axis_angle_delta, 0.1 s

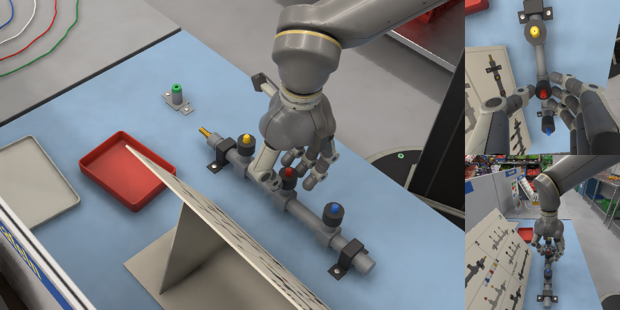R 603 -313 98, 0 0 -100, -86 51 0, 28, tips 0 -25 175, 30 21 177, 0 26 178, -30 21 177. Camera 1212 -143 865, -60 -27 -76, -43 90 3

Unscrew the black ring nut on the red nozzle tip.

position: 0.0 0.0 0.0; rotation: 0.00 0.00 1.00 26.0; gripper: 1.3; thumb: 0.0 0.7 -0.2; index: 0.0 -0.2 0.0; middle: 0.0 -0.7 -0.1; ring: 0.0 -0.2 0.0
